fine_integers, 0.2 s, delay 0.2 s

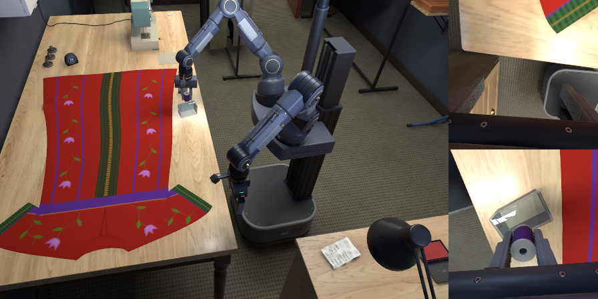R 487 -234 895, 0 0 -100, 98 -20 -1, 29. L 415 464 924, 0 0 -100, 0 -100 0, 110. Base. Camera 683 1212 1980, -19 -68 -71, -97 24 4
48731,-23396,89484,-24300,-19822,19,2880,41467,46352,92383,31402,4,-31,11000,0,0,0

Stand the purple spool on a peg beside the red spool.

48519,-33493,88994,-24385,-19790,64,0,41465,46325,92399,31408,3,-11,11000,-4,3,0
